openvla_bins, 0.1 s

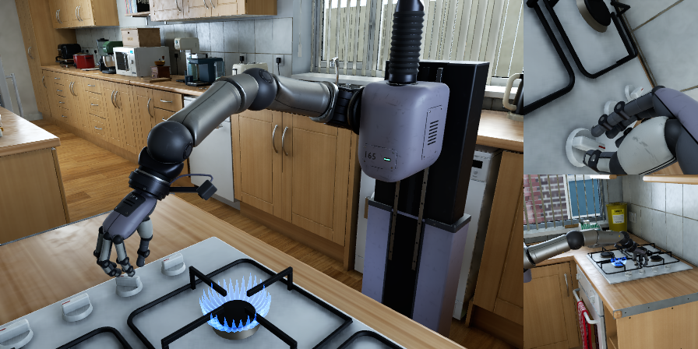R -204 142 606, -8 92 39, -58 28 -77, 18, tips 12 20 104, 21 44 105, 4 57 106, -10 55 103. Camera 1306, -2 -94 -34

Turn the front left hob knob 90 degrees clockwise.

133 125 132 127 115 121 113 128 130 128 129 130 128 127 127 128 128 128 128
